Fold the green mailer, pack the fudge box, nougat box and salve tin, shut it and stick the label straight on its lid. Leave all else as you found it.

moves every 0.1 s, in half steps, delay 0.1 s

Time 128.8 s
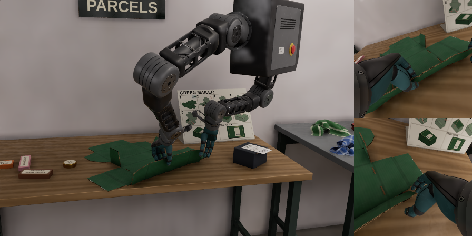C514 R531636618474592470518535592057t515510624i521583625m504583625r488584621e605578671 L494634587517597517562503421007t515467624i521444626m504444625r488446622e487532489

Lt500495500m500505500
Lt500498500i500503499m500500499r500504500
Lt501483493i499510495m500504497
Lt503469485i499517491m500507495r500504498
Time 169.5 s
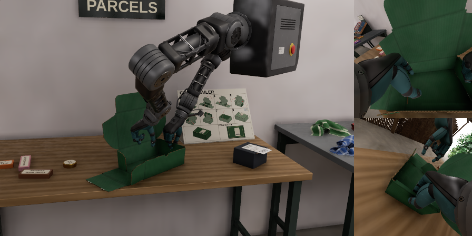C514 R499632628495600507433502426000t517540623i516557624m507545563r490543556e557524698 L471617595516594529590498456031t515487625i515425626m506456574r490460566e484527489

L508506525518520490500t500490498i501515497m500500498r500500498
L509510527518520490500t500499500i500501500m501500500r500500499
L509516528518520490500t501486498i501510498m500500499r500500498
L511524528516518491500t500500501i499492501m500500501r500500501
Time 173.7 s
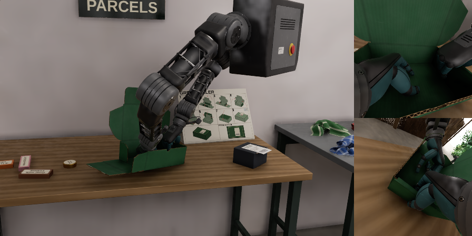C514 R497642627498599511433507426003t514530625i517552623m507545562r490544555e559535695 L479640610538582542575500434022t515479624i515428626m506457574r490460566e488548500

R510496505e528520516 Lt500500501i499499499
R510486505e525512519
R506478504t502512497e516498518 L501504497i499499499
R497472503e509490514 L495504497500502500500i500499500
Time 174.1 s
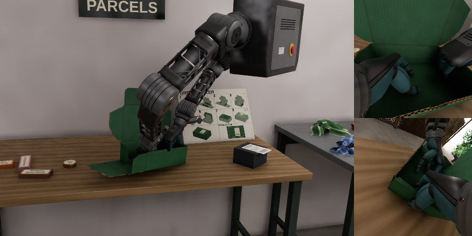C514 R499641628499599511433507426003t514530625i517552623m507545563r490544556e561536697 L480641610538583542575500434023t516480624i515427625m506456574r490460566e488548500

R496472501t502515496e508488512 L492506496
R498474501t501516496e508490512 L497512497500502500500
R498478501e506492511 L504518499t497502500
R496482499e504496507 L504522501t496504500i500501500
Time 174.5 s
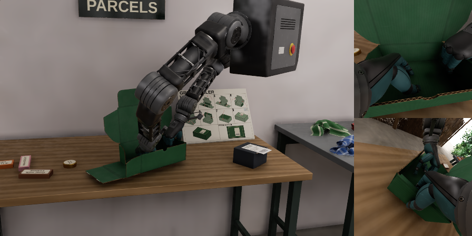C514 R499636628499599511433507427007t516526626i517551623m507546563r490544557e562533699 L479641609538582542574500433020t518477624i515426625m506456574r490460566e487547501

R495486497r500499499e506502504 L502524499t495505500
R494490496 L501526497
R496494495 L506528500t495504500
R501498496t500510497i501495498 L502522499t497502500
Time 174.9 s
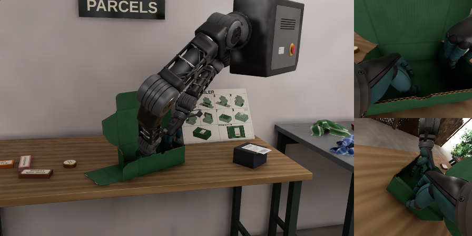C514 R498634628498599511432507427002t516532625i517554624m507545563r490544556e562532699 L479645610539582542574500432023t515479624i515427625m506457574r490460566e488550502

R500498494 L504524499
L506526498t499497500i500502500
Lt499491499i500505499m500500498r500500498
Rt500511497 Lt499486498i500510498m500500497r500500497
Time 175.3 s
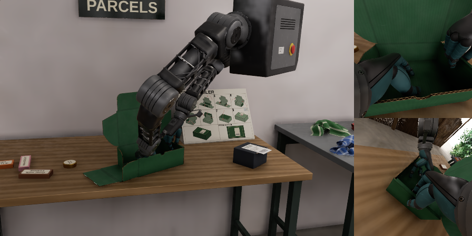C514 R498634628498599510432506427002t516532625i517553624m507545562r490543556e562533699 L478645610539582542574500432024t516482624i516429625m506457574r490460566e488550503

Lt499484498i500511498m500500497
Lm500500497r500500497
Lt498496499i499505499m500500497r500500497
Lt498504500i499500500m500500497
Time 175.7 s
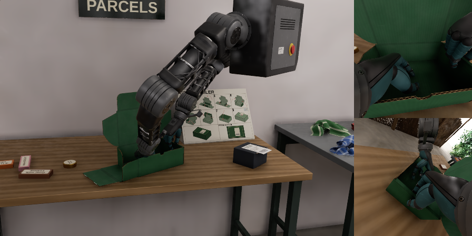C514 R498634628498599510432506427002t516532625i517553624m507545562r490543556e563533699 L477645610538583541574500432008t518469623i517434624m506456571r490460563e487550503

R503500497500506500500 L515522493t498506501i499498500m500500497r500500497
R506500500500514500500 Lt498508502i498497501r500499498
R509502501500520500500 Li498496501r500499500
R511502501500520500500 Lt498508502m500500501r500499502
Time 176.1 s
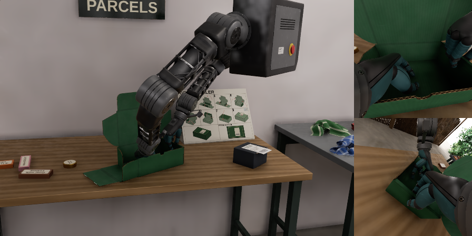C514 R498634628498599510429506430002t516532625i517553624m507545562r490543556e565535700 L478645610538583541573500432009t517469622i517433624m506456567r490460559e487550504

R508506499500514500500i501495498 Li499496501m500500503r500500503
R508510499t502509498
R508516499 Li499495501m500500503r500501502
R508520499 Lt498508501m500500502r500500502
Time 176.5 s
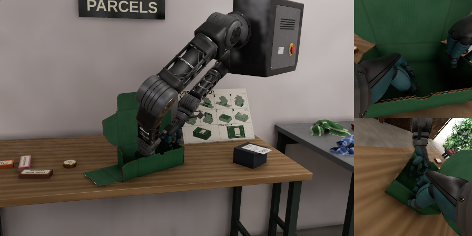C514 R499634628499600510422505438001t515534625i517554624m507545562r490543556e569540700 L478645610538583541573500432011t517470623i517433624m506456569r490459562e487550503

R508524499 Lm500500502r500500502
R508524499
R511526501 Lm500500501
R511530503 Lm500500501
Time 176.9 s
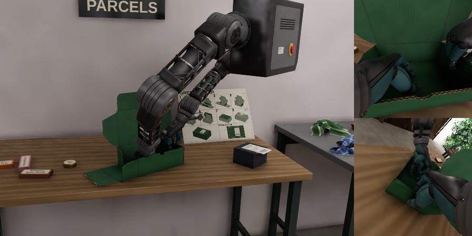C514 R498636628498600510422505438001t516533625i517553623m507545560r490543556e569541699 L478645610538583541574500432013t518473623i517433624m506457572r490459564e488550503

R513534502t500512497i500498500
R516536503 Lr500500501
R516540505t500514496
R518542504
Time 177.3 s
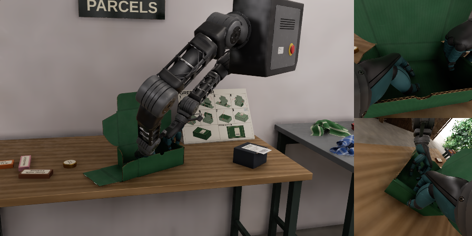C514 R498637628498599510422505438002t516531626i517552623m507545558r490543556e568542699 L478645610538583541574500432013t518473623i517433624m506457572r490459564e488550503

R519542506
hold
R521540506499500498500
hold
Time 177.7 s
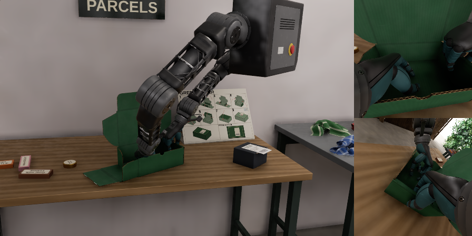C514 R497637628499599510422505437003t515529626i517551623m507544556r490543556e568542698 L478645610538583541574500432013t518473623i517433624m506457572r490459565e488550503

R521538506t501518495i500497499m500501507 L513520496
R521532506t502530489i502487493m500500509r500499501 L506508504501510497500
R519524506t504542480i505476485 L497492516502520499500
R516516505t505544478i506475483m500501507 L488466521504522499500m500500501
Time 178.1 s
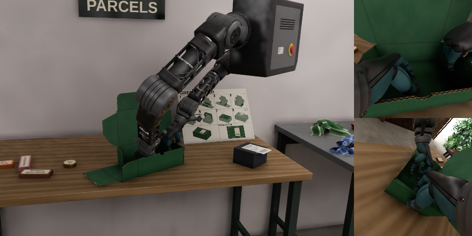C514 R498637628499599511422506437002t515530626i517550623m507544556r490543556e567541698 L478645610539583540572500431015t518475623i517433624m506457572r490459565e486549504

R514506504i506474483r500500499 L488434515501516497500i499497501
R508498499t502524491i503484492m500500502 L488412502t499501500i499498500m500500502r500501501
R505492496t500501500i500497499m500499500r500501500e499490504 L491406497
R501486497t500497500i500501500r500500501 L494406496i500499500
